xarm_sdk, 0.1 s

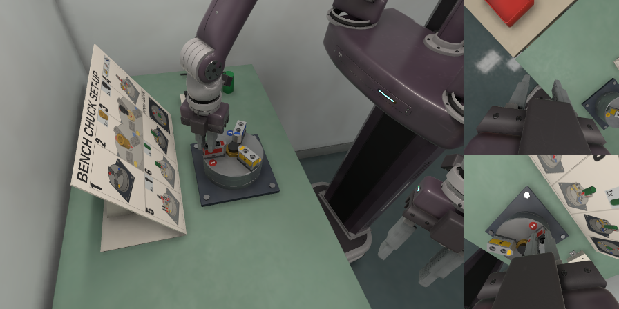R 511 -52 127, 0 0 -100, 78 -63 0, 16. L 337 348 229, 31 17 -94, 49 -87 1, 48. Base. Camera 633 372 624, -26 -58 -77, -93 37 4
right.set_servo_cartesian([511.5, -51.9, 127.1, 179.9, -0.1, 51.0])
right.set_gripper_position(141)
left.set_servo_cartesian([336.5, 348.0, 229.4, 179.7, -20.4, 29.6])
left.set_gripper_position(433)
base.move(0.0, 0.0, 0.0)

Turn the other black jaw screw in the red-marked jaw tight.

right.set_servo_cartesian([511.8, -51.8, 127.5, 180.0, -0.1, 51.1])
left.set_servo_cartesian([336.8, 347.7, 229.5, 179.7, -20.4, 29.6])
